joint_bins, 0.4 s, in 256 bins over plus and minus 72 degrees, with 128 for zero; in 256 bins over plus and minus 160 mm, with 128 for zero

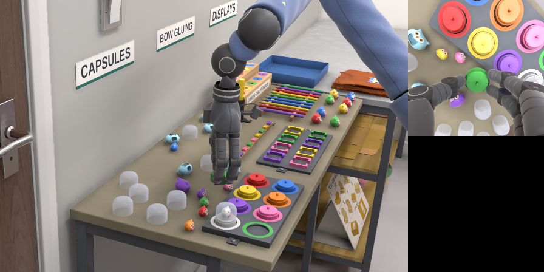R joints -2 134 4 115 -68 38 70, 555 -567 854, 1 -1 -100, 57 82 -1, 36, tips 0 -29 176, 15 29 178, -15 30 178. Torso joints 296. Base. Camera 1520 265 1452, -68 -63 -37, -69 72 5

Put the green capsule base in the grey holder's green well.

116 131 148 130 128 130 145 36 128 128 128 128 128 128 128 128 128 128 128 128 128
